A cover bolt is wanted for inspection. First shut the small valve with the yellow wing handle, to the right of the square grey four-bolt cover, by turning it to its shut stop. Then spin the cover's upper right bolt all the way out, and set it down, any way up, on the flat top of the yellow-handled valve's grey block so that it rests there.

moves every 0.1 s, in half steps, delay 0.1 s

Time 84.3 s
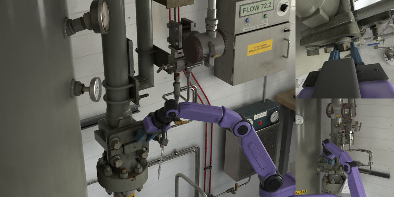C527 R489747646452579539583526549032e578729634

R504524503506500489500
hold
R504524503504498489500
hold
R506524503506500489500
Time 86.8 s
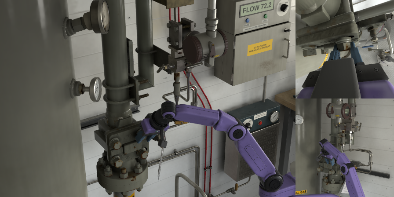C527 R490747646457579545585517551032e574731632

hold
hold
hold
R505526505502500488500
hold
R505526505504500489500
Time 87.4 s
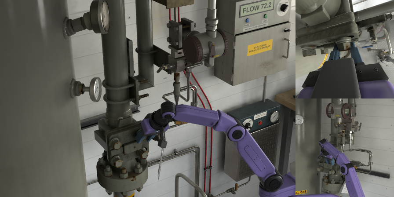C527 R490747646458579545585516551032e573732632

hold
hold
hold
R505526505504500489500
hold
hold
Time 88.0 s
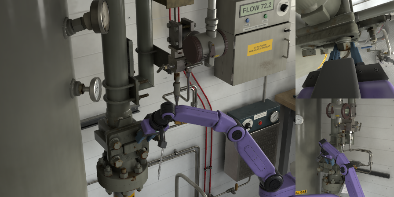C527 R490747646459578547585515551032e573732632

R505526505504500489500
hold
hold
R505526505504500489500
hold
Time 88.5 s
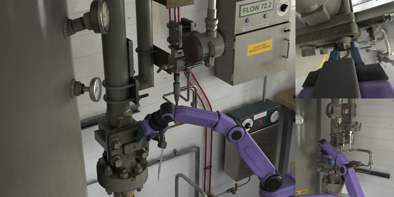C527 R490747646459578548585513551032e572732632

R505526505502500488500
hold
hold
hold
R505526507502500488500
R505526507504500489500
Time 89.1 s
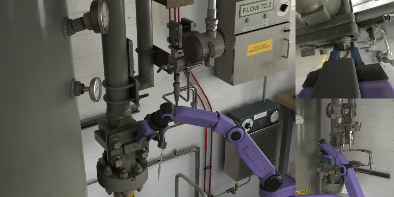C527 R490747646460578548585512551032e572733631

hold
R505526507504500489500
hold
hold
R505526507504500489500
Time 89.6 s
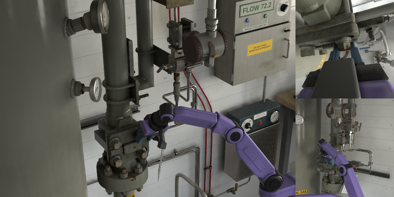C527 R490747646461578549585511551032e571733631

hold
R505524507504500489500
R507524507504500489500
R505524507504500489500
hold
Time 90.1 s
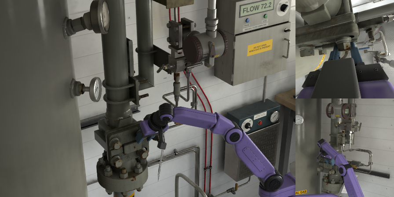C527 R490748646461578550585510551032e571733631

R500500500500500500500
hold
hold
hold
hold
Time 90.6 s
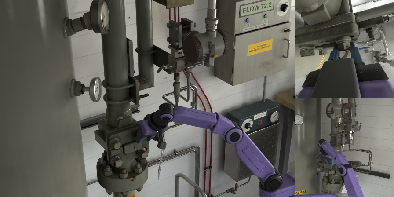C527 R490747646461578549586511551032e571733631

R502504502501500496500
R501508504499498494500
R503510507501498492500
R503514507503500492500
R505516507506500491500
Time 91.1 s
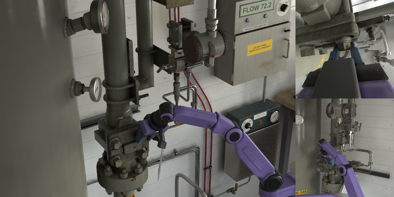C527 R490747646461579548585511551032e571733631

R505518507
R505518507506500491500
hold
R505518507506500491500
R505518507508500491500
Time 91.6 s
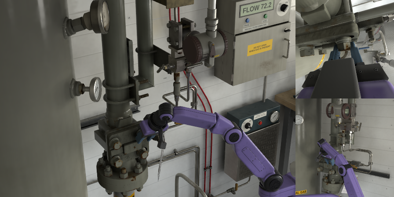C527 R490747646462578549585509551032e570734631

hold
R505518507506500489500
R505518507506500489500
R505518507506500491500
R505518507506500491500
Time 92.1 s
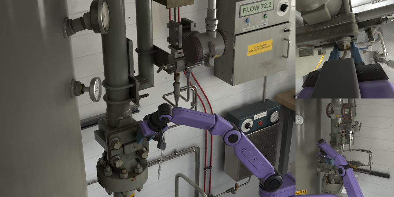C527 R490747646463578551586507551032e569735631

hold
hold
hold
R505518507508500491500
hold
R507518507508500491500
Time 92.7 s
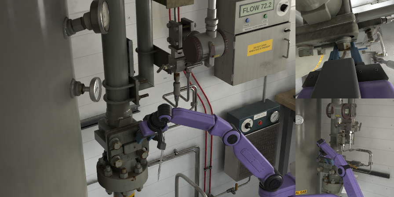C527 R490747646464578552586506551032e568735630

hold
R500500500500500500500
hold
hold
hold
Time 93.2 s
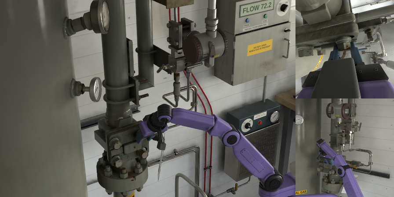C527 R490747646464577552586506551032e568735630

hold
hold
R502504502501500496500
R501508504501500494500
R501510504503500492500
R503514505
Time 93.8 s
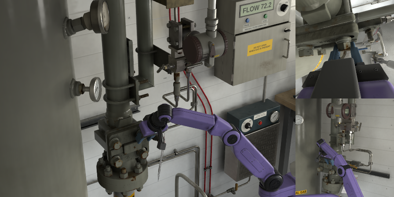C527 R490747646464578552586506551032e568736630

R503516505505500493500
R503516505506500491500
R503518505506500491500
R503518505506500491500
R503518505508500491500
